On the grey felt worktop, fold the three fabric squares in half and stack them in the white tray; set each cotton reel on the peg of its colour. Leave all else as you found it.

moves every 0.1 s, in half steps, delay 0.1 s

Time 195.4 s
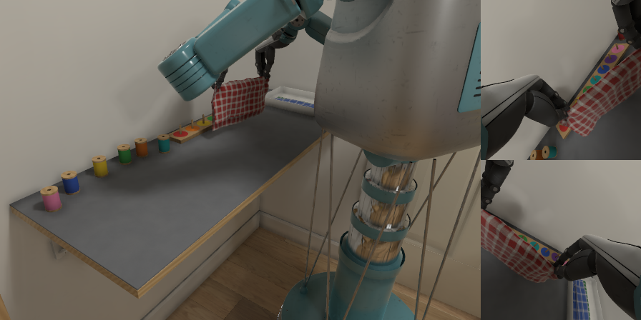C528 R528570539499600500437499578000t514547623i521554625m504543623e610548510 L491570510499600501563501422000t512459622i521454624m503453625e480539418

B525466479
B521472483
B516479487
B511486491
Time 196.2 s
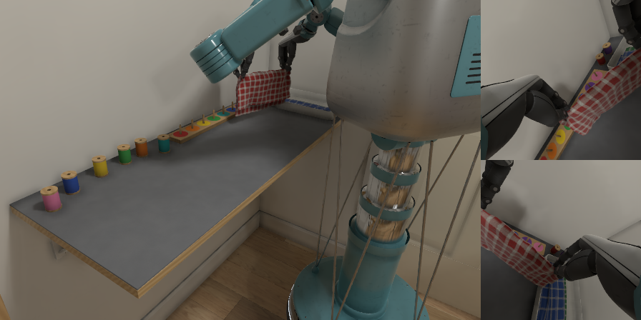C528 R546570562499600501443499582000t514547623i521554625m504543623e628548530 L507570536500600501557501418000t512459622i521455624m503453625e491539450

hold
hold
hold
hold
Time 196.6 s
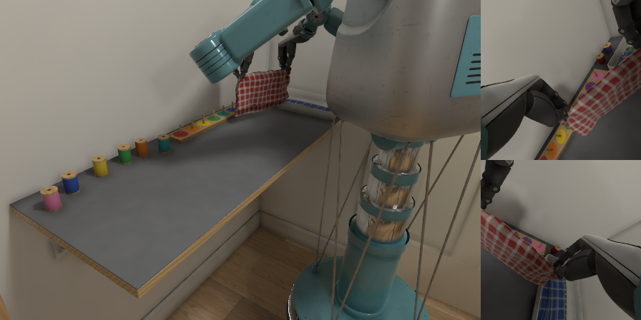C528 R546570562499600501443499582000t514547623i521554625m504543623e628548530 L507570536500600501557501418000t512459622i521455624m503453625e491539450

hold
hold
hold
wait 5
Re496506488
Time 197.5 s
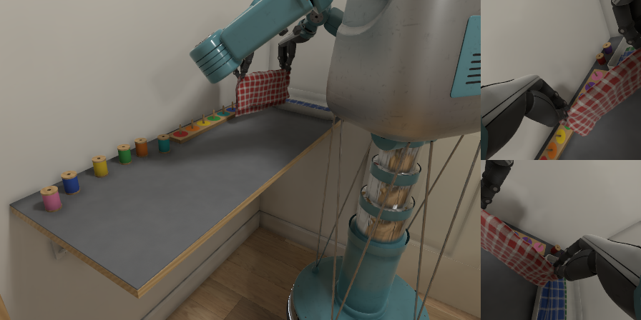C528 R546570562499600501443499582000t514547623i521554625m504543623e628548530 L507570536500600501557501418000t512459622i521455624m503453625e491539450

Re489510472
Re486510468
hold
hold
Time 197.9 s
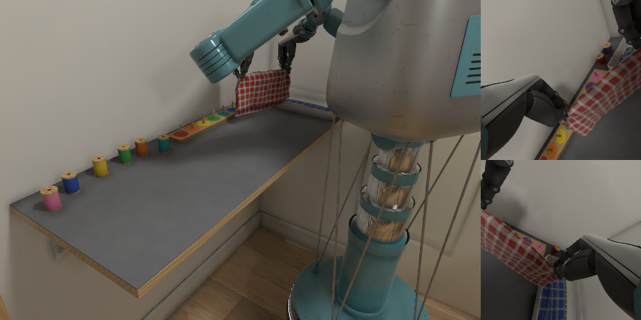C528 R546570562499600500443499582000t514547623i521554625m504543623e626550525 L507570536500600501557501418000t512459622i521455624m503453625e491539450

hold
hold
R508498502503504499500 L505498508502504501500
R516498505503506499500e513504510 L509498517503508499500
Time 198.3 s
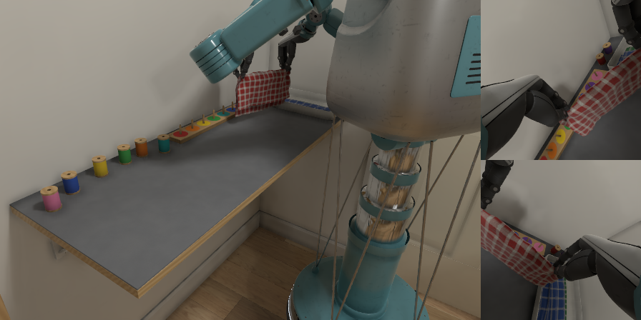C528 R546570562499600501444499583000t514547623i521554625m504543623e626550525 L507570536500600501556501417000t512459622i521455624m503453625e491539450

R524498507503508499500e523502521 L512498523503512499500
R527496509503510499500e527500525 L517498526504514500500
R530496509504512500500e528498526 L519496530504514500500
R534498509505514499500e528498526 L521496536505516499500
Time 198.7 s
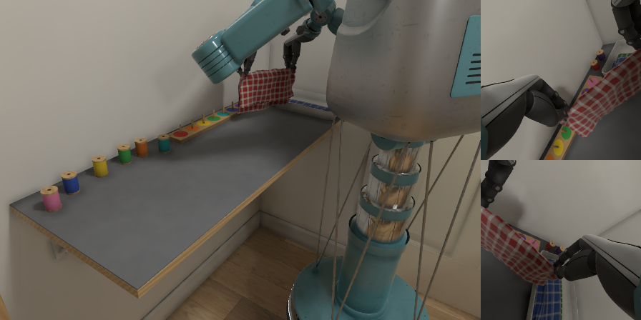C528 R552570564500600504450496587000t514547623i521554625m504543623e632551530 L511570542500600504548504412000t512459622i521455624m503453625e492541454

R538496511505516499500e528496526 L523496539507518500500
R538496511505516499500e528496526 L525496543507520500500
R539498512505518499500e528496526 L528496547507522500500
R543498514507520497500e525500517 L530498551507524500500
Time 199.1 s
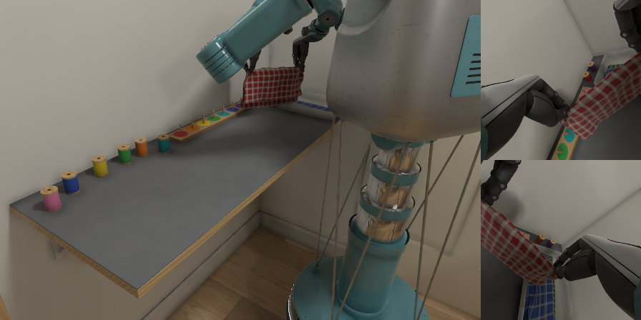C528 R561569567501600509461492592000t514547623i521554625m504543623e638550535 L516569552501600509534508406000t512459622i521455624m503453625e494542460

R545498515508520498500e522504506 L531498553507524500500
R541498513507518500500 L532496552507524500500
R526498506504512498500 L521498531507516500500
hold
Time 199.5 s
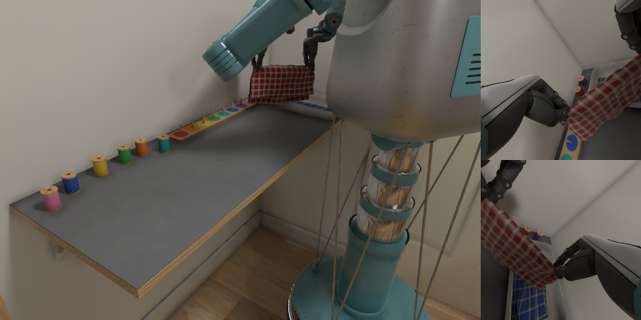C528 R569568569503599513473488595000t514547623i521554625m504543623e642551536 L522568562503599513520512403000t512459622i521455624m503452625e496543467

hold
hold
hold
hold
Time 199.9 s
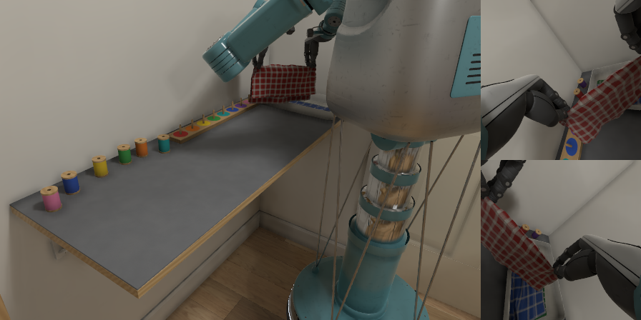C528 R569568569504599513473489596000t514547623i521554625m504543623e642551536 L522568562503599514519513403000t512459622i521455624m503452625e497543467

hold
hold
hold
hold
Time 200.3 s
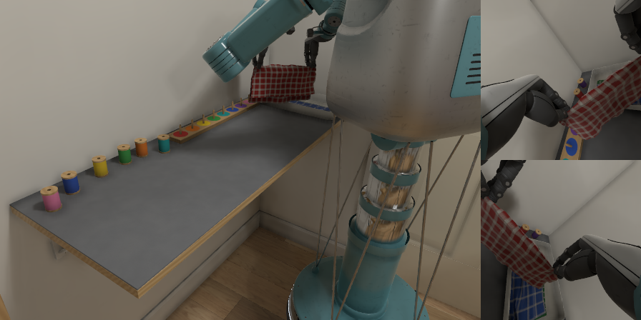C528 R569568569504599513473489596000t514547623i521554625m504543623e642551536 L522568562503599514519513403000t512459622i521455624m503452625e497543467

hold
hold
hold
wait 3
Re496510484
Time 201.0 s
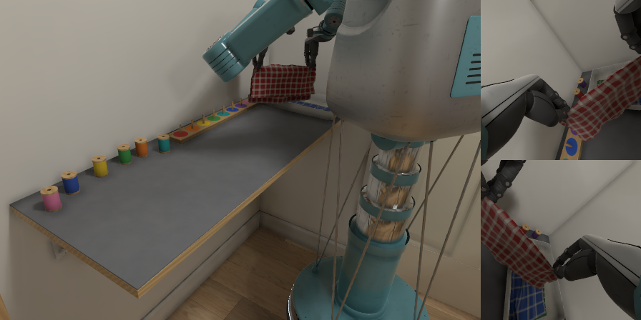C528 R569568569504599513473489596000t514547623i521554625m504543623e642551536 L522568562503599514519513403000t512459622i521455624m503452625e497543467

Re489522461
Re483526450
Re482524452
hold
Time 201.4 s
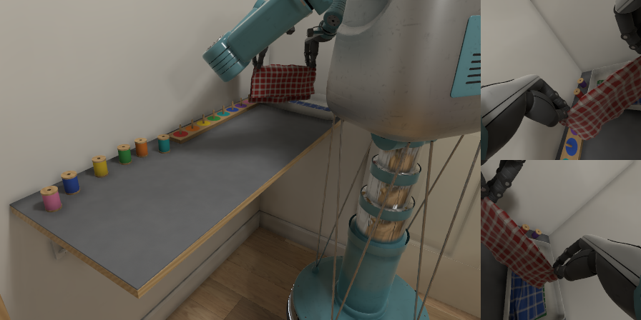C528 R569568569504599513473489596000t514547623i521554625m504543623e640554530 L522568562503599514519513403000t512459622i521455624m503452625e497543467

hold
hold
R503502502502502501500 L502500504500502500500
R517500506504510500500e513500505 L515500525503512499500
R535500512505518499500e523498516 L531500549507522500500
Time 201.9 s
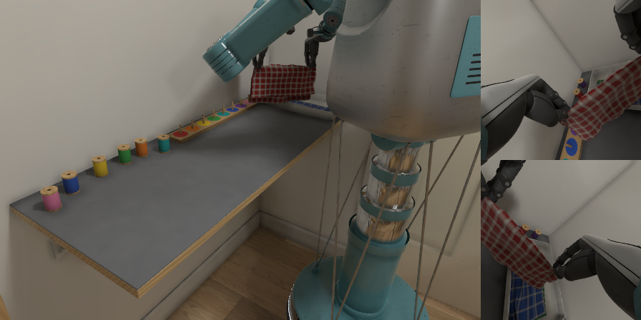C528 R570568570504599514475488596000t514547623i521554625m504543623e639556527 L523568563504599514518513402000t512459622i521455624m503452625e497543468

R544500517508522498500e524500514 L540500561509526501500
R544502517508522498500 L542500562509526501500
R538500514508522498500 L540500561509526501500
R537502515508522498500e509510489 L543502561510528499500
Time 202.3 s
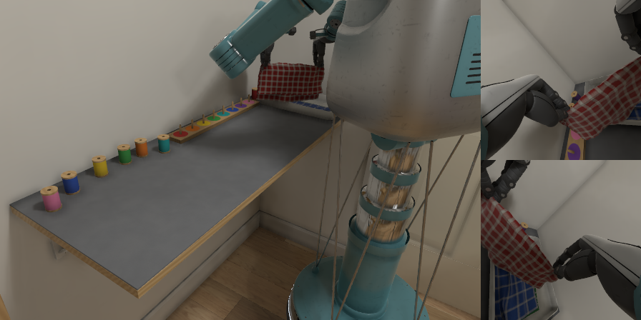C528 R578568573507598518488483598000t514548623i521554625m504543623e643556528 L530568574506598518502518402000t512459622i521455624m503452625e500543476

R536504517508520498500 L543502561510528499500
R531504514507520500500 L539502556507524500500
R518502509505512499500 L524500533504514500500
hold
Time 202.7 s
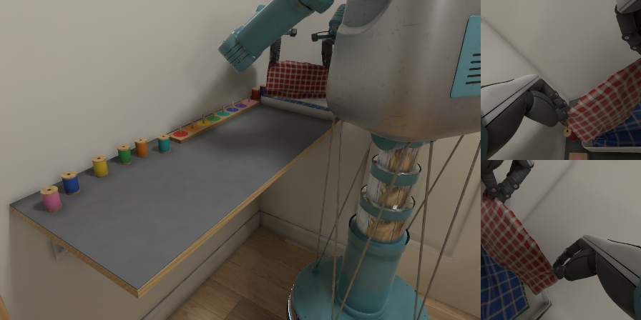C528 R586569576511597522503477597000t514548623i521554625m504543623e645558527 L540569587510597522483524404000t512459622i521455624m503452625e506541487

R501500498 L500500500
hold
hold
hold
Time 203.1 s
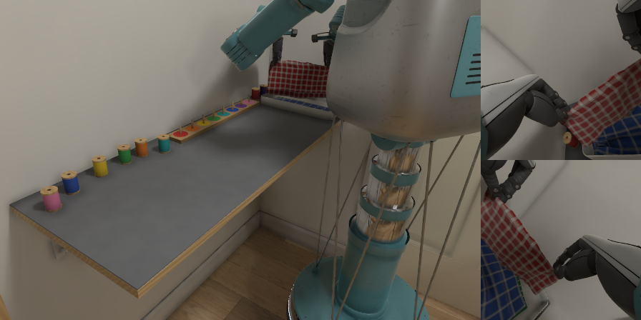C528 R586569576512597523504476597000t514548623i521554625m504543623e645558527 L541569589511597523481525405000t512459622i521455624m503452625e506541488

hold
hold
R512502507503510499500 L516502524504510500500
R524504514504516500500 L533502546507520500500
